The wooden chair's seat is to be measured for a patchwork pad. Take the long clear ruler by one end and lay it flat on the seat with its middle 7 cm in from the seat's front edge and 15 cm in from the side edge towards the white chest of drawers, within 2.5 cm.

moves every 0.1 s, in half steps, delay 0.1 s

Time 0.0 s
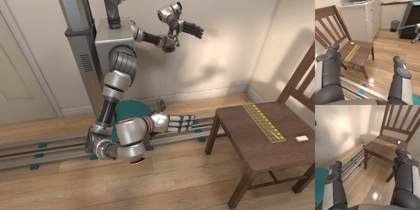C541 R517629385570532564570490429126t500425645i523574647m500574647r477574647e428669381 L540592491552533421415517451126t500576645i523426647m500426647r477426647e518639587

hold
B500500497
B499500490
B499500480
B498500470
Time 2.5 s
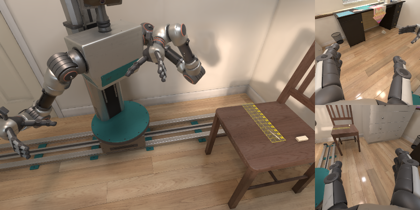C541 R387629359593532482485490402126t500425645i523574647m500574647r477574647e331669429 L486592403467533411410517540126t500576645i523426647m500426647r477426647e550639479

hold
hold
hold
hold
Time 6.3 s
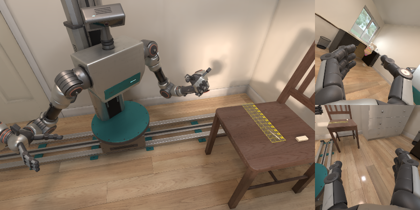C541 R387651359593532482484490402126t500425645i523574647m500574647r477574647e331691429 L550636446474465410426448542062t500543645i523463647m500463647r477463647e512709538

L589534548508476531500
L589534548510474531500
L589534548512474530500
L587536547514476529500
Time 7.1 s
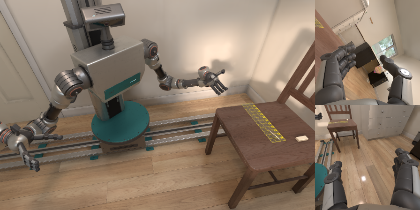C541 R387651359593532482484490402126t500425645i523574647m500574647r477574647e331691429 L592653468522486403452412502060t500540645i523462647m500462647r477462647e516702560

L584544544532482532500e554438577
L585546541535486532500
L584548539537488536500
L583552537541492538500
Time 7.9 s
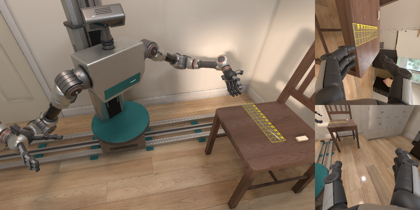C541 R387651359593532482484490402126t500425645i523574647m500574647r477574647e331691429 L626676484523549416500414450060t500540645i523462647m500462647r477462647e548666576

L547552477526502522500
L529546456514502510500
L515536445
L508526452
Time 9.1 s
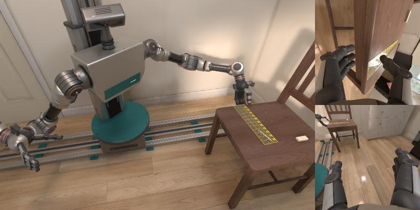C541 R387651359593532482484490402126t500425645i523574647m500574647r477574647e331691429 L633690471514565426513424436065t500542645i523460647m500460647r477460647e557665562

L443500489503494501500e479506534
L451500491503496501500
L465500494503498501500
L483502496
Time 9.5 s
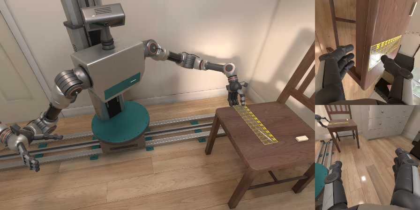C541 R387651359593532482484490402126t500425645i523574647m500574647r477574647e331691429 L623690470517567428515426435067t500543645i523459647m500459647r477459647e554665568

hold
hold
L500498500
hold
L501502497
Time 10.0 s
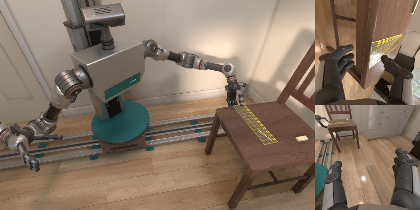C541 R387651359593532482484490402126t500425645i523574647m500574647r477574647e331691429 L622690469516567428515426435067t500543645i523459647m500459647r477459647e553665568

L502506496
L502508496
L502506496
L501506494
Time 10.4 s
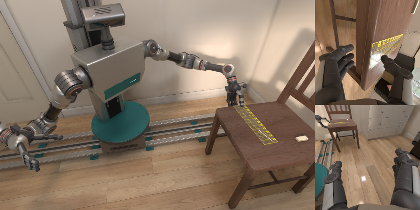C541 R387651359593532482484490402126t500425645i523574647m500574647r477574647e331691429 L622691469516567428515426435067t500543645i523459647m500459647r477459647e554666567

L501508494
L501510497
L500510500
L501510502
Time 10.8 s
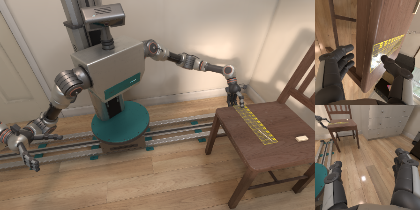C541 R387651359593532482484490402126t500425645i523574647m500574647r477574647e331691429 L623694468516567428515426435067t500543645i523459647m500459647r477459647e553667567

L500510500
L500512500
L500512500
L500500500
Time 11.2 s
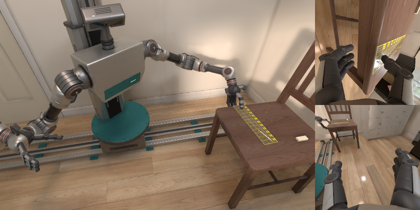C541 R387651360593532482484490402126t500425645i523574647m500574647r477574647e331691429 L623695468516567427515426435069t500545645i523459647m500459647r477459647e553668566

hold
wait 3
Lt500498501
hold
L500508500
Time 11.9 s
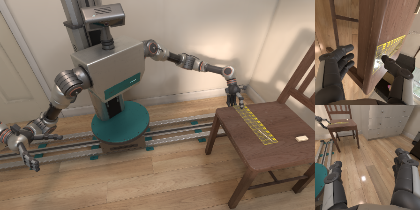C541 R387651359593532482484490402126t500425645i523574647m500574647r477574647e331691429 L623695468516567428515426435068t500544645i523459647m500459647r477459647e553667566

L500520500t500498500
L501522502
hold
L498516501t500493500
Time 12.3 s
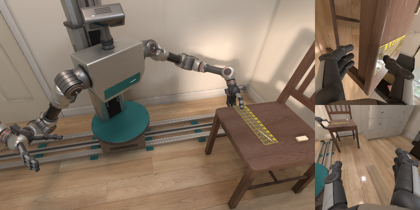C541 R386651360593532482484490402126t500425645i523574647m500574647r477574647e331691429 L623696468517566427514425436072t500549645i523459647m500459647r477459647e552668567

L499514503t500492500
L499512506t500490500
L498512508t500489500
L498512511t500487500
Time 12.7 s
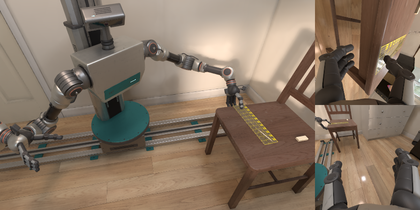C541 R386651360593532482484490402126t500425645i523574647m500574647r477574647e331691429 L622696469517566427514425436074t500550645i523459647m500459647r477459647e552668568

L497512514t500486500
L496512517t500485500
L496512519t500484500
L494512520t500482500
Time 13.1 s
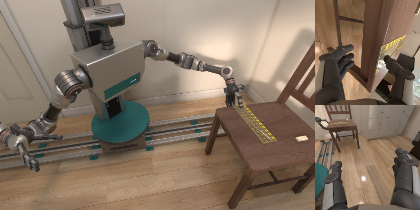C541 R386651359593532482484490402126t500425645i523574647m500574647r477574647e331691429 L622696472517566427515425436073t500550645i523459647m500459647r477459647e551668570

L496512519t500481499
L496512519t500481499
L494512520t500480499
L494510520
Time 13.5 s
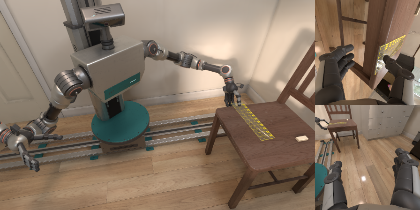C541 R386651359593532482484490402126t500425645i523574647m500574647r477574647e331691429 L621696476517566427515425436071t500548645i523459647m500459647r477459647e549667574

L496508519t500480499
L496508519t500480498
L496508517
L498504511497500499500
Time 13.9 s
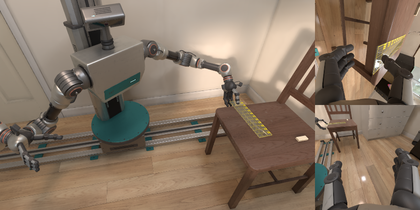C541 R386651359593532482484490402126t500425645i523574647m500574647r477574647e331691429 L620695480517566427515425436065t500541645i523459647m500459647r477459647e548665577

L499494503489500498500t500485498
L501484497481502496500t500493499
L500484493475502494500t500497500i500501500m500501500r500501500
L500494493473500496500t500503501i500505500m500505500r500505500
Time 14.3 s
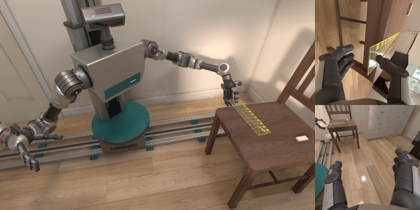C541 R387651359593532482484490402126t500425645i523574647m500574647r477574647e331691429 L620693479518556419512417446052t500528643i523459647m500459647r477459647e544670577

L503496493475498494500t500506502
L502498496482498495500t500507501i500505500m500505500r500505500
L502500499i500504500m500504500r500504500
hold
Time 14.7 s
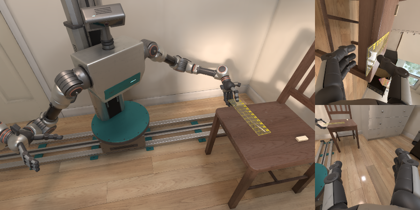C541 R387651359593532482484490402126t500425645i523574647m500574647r477574647e331691429 L621692478520544413510410457052t500534645i523464647m500464647r477464647e540677575

hold
Lt500499500
L498498501497500499500t500495500i500505500m500505500r500505500
L498498501494500499500
L500498500493500500500t500495500i500506500m500506500r500506500
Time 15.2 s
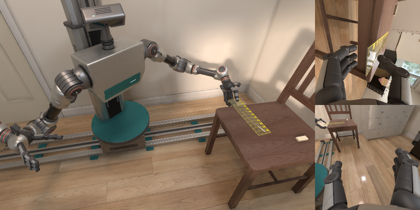C541 R387651359593532482484490402126t500425645i523574647m500574647r477574647e331691429 L620691478521542411509409459045t500532645i523469647m500469647r477469647e539678575

L501496502492500498500t500495500i500506500m500506500r500506500
L498496501492500498500t500495500i500506500m500506500r500506500
L498498501489500498500t500495500i500506500m500506500r500506500
L498498501489500498500t500495500i500506500m500506500r500506500
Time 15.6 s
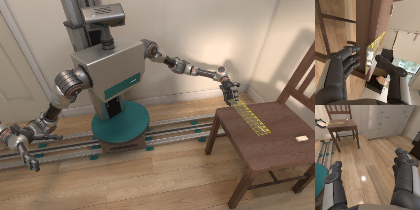C541 R387651359593532482484490402126t500425645i523574647m500574647r477574647e331691429 L620691479521535409508406466033t500526645i523476647m500476647r477476647e537681573

L498500501489498498500t500495500i500506500m500506500r500506500
L499500503488498496500t500495500i500506500m500506500r500506500
L499500503486500497500t500495500i500506500m500506500r500506500
L498500501486500497500t500495501i500506500m500506500r500506500
